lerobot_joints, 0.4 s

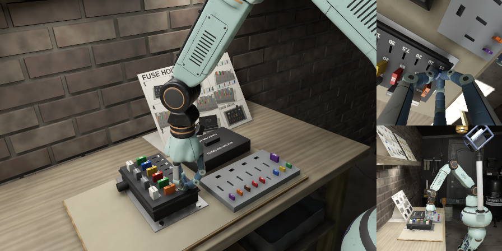R joints -34 35 108 -6 31 -145, 391 274 78, 2 1 -100, -100 -6 -2, 2, tips 0 -10 145, 6 6 144, -5 6 144. Torso joints 306. Base. Camera -175 546 555, 80 -41 -44, -48 -87 -6
{"j1.pos": -34.1, "j2.pos": 34.6, "j3.pos": 108.3, "j4.pos": -6.0, "j5.pos": 31.3, "j6.pos": -144.5, "grip.pos": 1, "thumb_x.pos": 0.0, "thumb_y.pos": -10.2, "thumb_z.pos": 145.4, "index_x.pos": 5.7, "index_y.pos": 6.4, "index_z.pos": 144.2, "middle_x.pos": -5.5, "middle_y.pos": 6.1, "middle_z.pos": 144.4, "t1.pos": 305.6, "forward.pos": 0.0, "left.pos": 0.0, "turn_left.pos": 0.0}

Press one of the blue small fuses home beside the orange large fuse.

{"j1.pos": -34.1, "j2.pos": 34.2, "j3.pos": 108.3, "j4.pos": -5.9, "j5.pos": 31.6, "j6.pos": -144.6, "grip.pos": 4, "thumb_x.pos": 0.0, "thumb_y.pos": -11.2, "thumb_z.pos": 145.0, "index_x.pos": 7.1, "index_y.pos": 7.1, "index_z.pos": 143.7, "middle_x.pos": -7.0, "middle_y.pos": 6.9, "middle_z.pos": 143.8, "t1.pos": 305.6, "forward.pos": 0.0, "left.pos": -0.1, "turn_left.pos": 0.0}
